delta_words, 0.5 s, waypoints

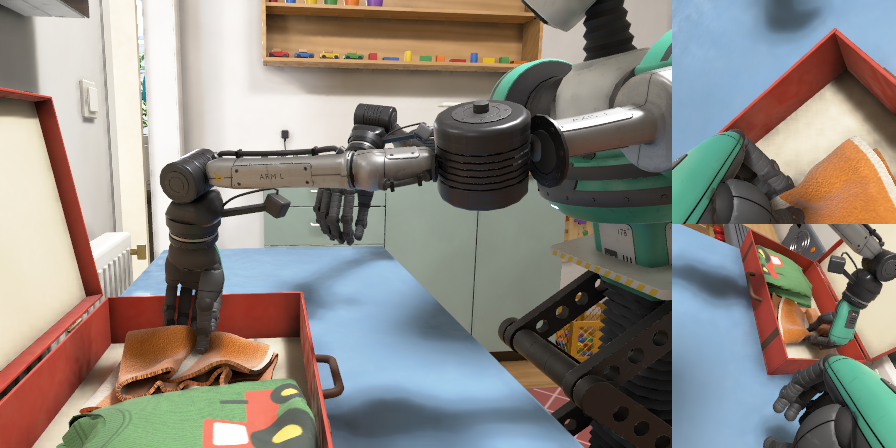R 30 163 863, 1 100 0, -53 0 -85, 23, tips 15 28 124, 21 65 125, 4 65 125, -13 66 121, -28 68 109. L -171 267 644, -2 93 -36, 13 -36 -92, 5, tips 16 -32 125, 21 -52 126, 3 -51 127, -13 -47 121, -28 -49 109. Base. Camera 304, 0 17 99, 100 -1 0

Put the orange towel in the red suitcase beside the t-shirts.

R right 0 close 1t500500500i500501500m500500500r500501500l500500500 L down 2 away 2 tipaway 0 close 4t504460481i498521490m502512493r500497501l499498501 B500500500
